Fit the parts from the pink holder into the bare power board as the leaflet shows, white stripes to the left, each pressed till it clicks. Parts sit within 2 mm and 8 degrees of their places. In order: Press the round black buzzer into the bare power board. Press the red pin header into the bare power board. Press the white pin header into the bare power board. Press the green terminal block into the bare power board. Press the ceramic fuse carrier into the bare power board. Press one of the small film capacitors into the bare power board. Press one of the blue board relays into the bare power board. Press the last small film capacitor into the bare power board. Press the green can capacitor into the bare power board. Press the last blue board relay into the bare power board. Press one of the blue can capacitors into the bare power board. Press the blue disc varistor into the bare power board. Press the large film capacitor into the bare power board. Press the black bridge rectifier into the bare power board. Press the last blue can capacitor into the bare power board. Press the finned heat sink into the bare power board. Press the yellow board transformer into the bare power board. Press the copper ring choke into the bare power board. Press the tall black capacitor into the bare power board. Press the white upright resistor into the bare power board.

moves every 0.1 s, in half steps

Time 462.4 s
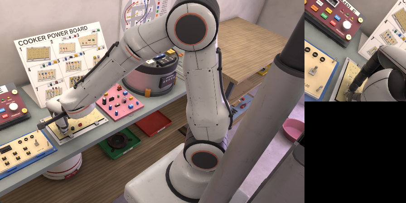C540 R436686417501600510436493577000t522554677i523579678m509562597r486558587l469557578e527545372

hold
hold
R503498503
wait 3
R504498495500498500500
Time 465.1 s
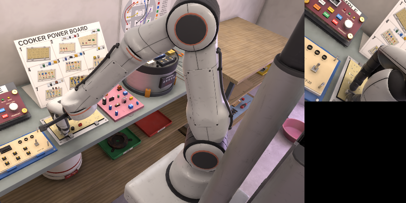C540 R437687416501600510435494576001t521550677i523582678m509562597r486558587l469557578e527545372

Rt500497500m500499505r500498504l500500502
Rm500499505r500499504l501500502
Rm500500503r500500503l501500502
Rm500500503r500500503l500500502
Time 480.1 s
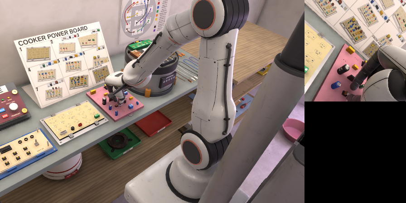C540 R485687469512598516435495576001t521550677i523583678m509562605r486557594l470555584e542543385

R501512498
R501508498
hold
hold
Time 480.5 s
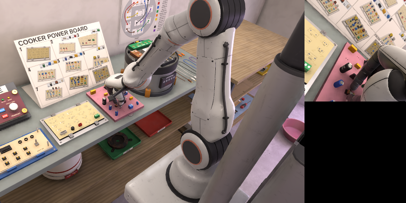C540 R485689469512598516435495576001t521550677i523583678m509562605r486557594l470555584e541544386

hold
Rt500503500i500497500
Rt500505500i500495500
Rt500505500i500495500
Rt501505500i501494500
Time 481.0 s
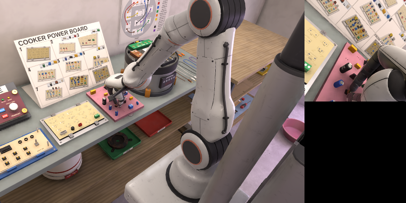C540 R485689469512598517435495576000t521554677i523579679m509562605r486557594l470555584e541544386

Rt500501499i500498499
Rt501506498i501494498m500500498r500500498l500500499
Rt501511496i502489496m500499495r500500496l500500496
Rt502515495i503486495r500500496l501501496
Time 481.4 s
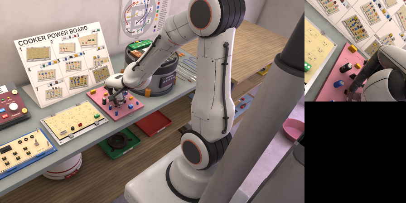C540 R485689469512598517435495576000t521556676i523577678m509562603r486557592l470556583e541544386

Ri502487495m500500495r500500496l501501496
Rt502515495i502485494m500500495r500500496l501501497
R501492498r500500496l501501497
R501480498t503509497i502491497m500500496r500501496l500501497
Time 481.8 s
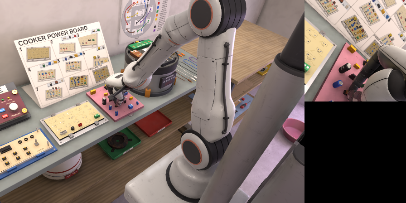C540 R485688469512598517435495576000t520561675i524573677m509561597r486557587l470557578e541544386

R503470499t502503499i501495498m500500496r500501496l500501497
R502462501t502505499i501494498m500501497r499501497
R502460501t502507498i501493497m500501498r499502498
R501476498t502508497i501491497m500501499
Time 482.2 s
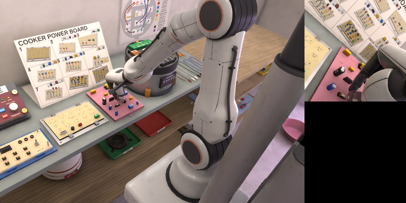C540 R485680469511598517435495575000t520559675i524575677m509562593r486558583l470558575e545542380

Rt503510497m500501499r500502499
Rt503510497i502489496r500501499l500501499
Rt503511497m500501498r500501498
Rt502504498i501495498m500500497r500501497l500501498
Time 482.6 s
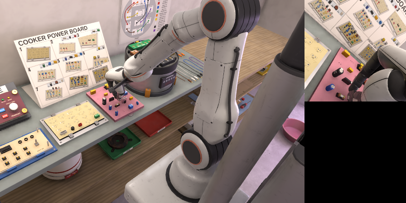C540 R485680468512598517435495575000t520559675i524574677m509563592r486560582l469559574e546542380

R500502500500498500500t502501499i500498499m500500499r500500499l500499499
R500508500500496500500t501496500i499504500m500497505r500498506l500499502
R500516500500494500500t501491501i499509501m500498513r500495508l500498507
R501520498500492500500t501491501i499509501m500499508r500498510l501497510
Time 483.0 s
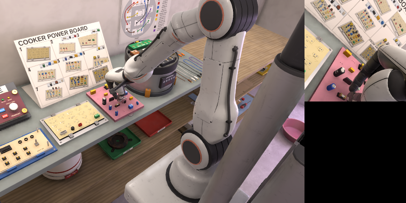C540 R485682469511598517432495574000t521554676i523579677m509561597r486557586l469558576e545542381

R501518498500492500500m500500504
R501512498t500498500m500500503r500501505l501499504
R501506498500498500500l501500502
Rt500501500m500500503
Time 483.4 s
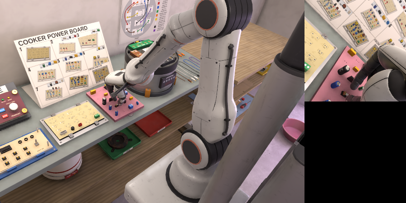C540 R485685468511598517430496571003t521549676i523584678m509561603r486557593l470555584e543543384

Rm499501502
R500498500
hold
hold
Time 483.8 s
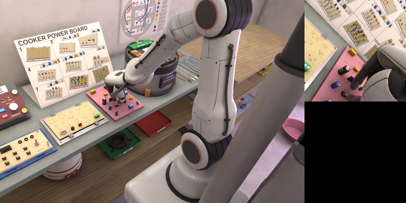C540 R485685468511598517430496571002t521549676i523585678m508562605r486557594l470555585e543543384

hold
R501500498
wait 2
R502502501501506503500
R504506501502512501500
R504512501
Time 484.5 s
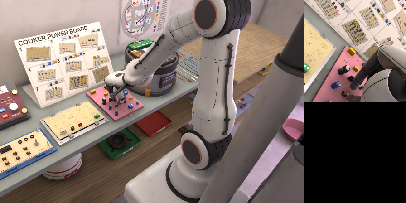C540 R485686468511598517433495574002t521549676i523585678m508562605r486557594l470555585e543543384

R502516501500502500500
R501514498
R501508498
R501502498500500500500
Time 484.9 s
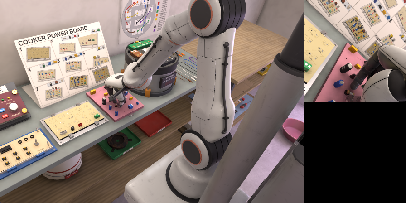C540 R485689468511598517434495575002t521549676i523585678m508562605r486557594l470555585e541544386

hold
hold
Rt500501500i499499500
Rt500503500i500497500
hold
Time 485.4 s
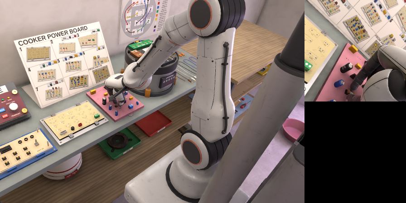C540 R485689468512598517434495575000t521551676i523583678m508562605r486557594l470555585e541544386

Rt500503500i500496500
Rt500503500i500497500
Rt500503500i500496500
Rt500503500i500496500
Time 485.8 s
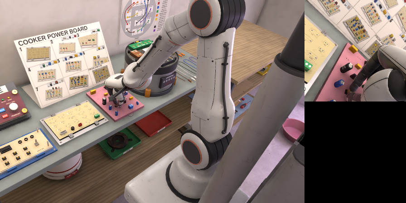C540 R485689468512598517434495575000t521554676i523579679m508562605r486557594l470555585e541544386

Rt500499500i500498500
Rt501503499i501496498m500500499r500500499l500500499
Rt501507498i502492497m501500495r500500496l501500496
Rt501509497i501492497
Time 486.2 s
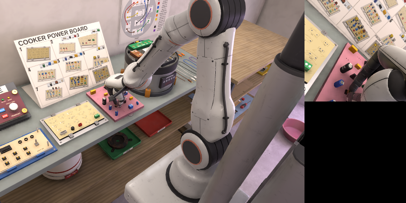C540 R485689468512598517434495575000t521555676i524577678m509562602r486557591l470555582e541544386

Rt501509497m500500495r500500496l501501496
R500500500i501491497m500500496r500500496l501501496
Rm500500496r500500496
Ri502490497m500500496r500501496l500501497
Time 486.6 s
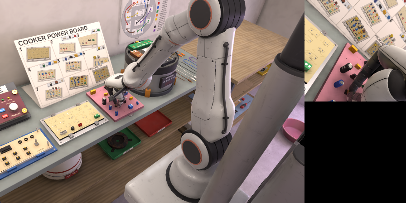C540 R485689469512598517434495575000t521556676i523577678m509562596r486557586l471556578e541544386

R501498498t502511497i502489496m500500496r499501496l500501497
R501490498t502513496i502487495m500500496r499501496l500501497
R503480499i502487495m500500496r499501496l500501497
R502468501m500501496
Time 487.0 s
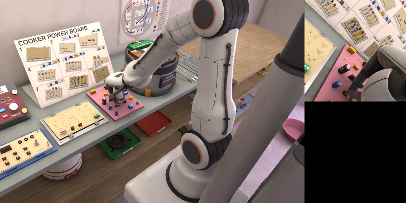C540 R485686468512598517434495575000t521559675i524573677m509563591r486558581l470558574e542543385

R502462501t502508497r500502498l500501499
R500458500t500496502i499504502m500499511r500499510l501498509
R500472496t501500502i500500502m500498516r500498513l501497512
Rt501501501r500499511
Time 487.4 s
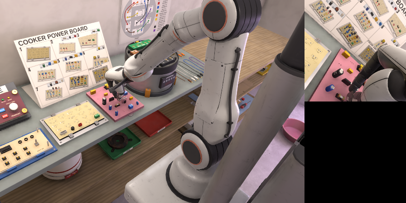C540 R485679468511598517434495574000t521557677i523576679m509561603r486557592l470556583e546542379

R501498498t501504499i501495499m500501504r500500504l500500503
Rt501510497i501489497m500501497r500501498l500501498
Rt501508497i501492497m500499495r500500496l501500496
Rt501505499i501495499m500499496r500500497l501500497
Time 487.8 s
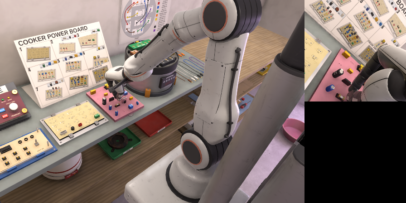C540 R485679468511598517433495574000t521557677i523574678m509561601r486557590l470556582e546542379

R502504501t501502499i501498499m500500499
R504510501t501497500i500504500m500501502r500500501l500500501
R507518505500502500500t500493500i499508500m500501505r500500503l500500503
R509522505t500493500i498509500
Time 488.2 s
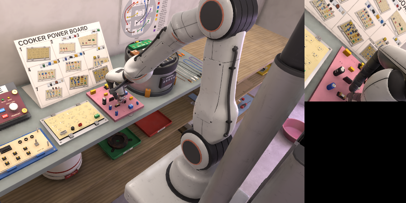C540 R486682469512598517434495575000t521553677i523580678m509562604r486557592l470556583e545542381

R507520505500502500500i499506500r500500503
R503514503r500500501
R502508501
R502504501
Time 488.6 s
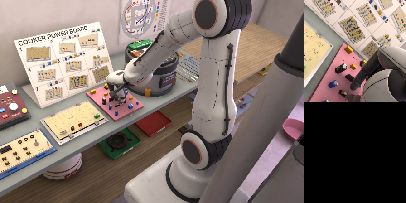C540 R486685469512598516435495575002t521550676i523583678m509562605r486557594l470556584e543543384

hold
hold
R503500499
R503506499500502500500
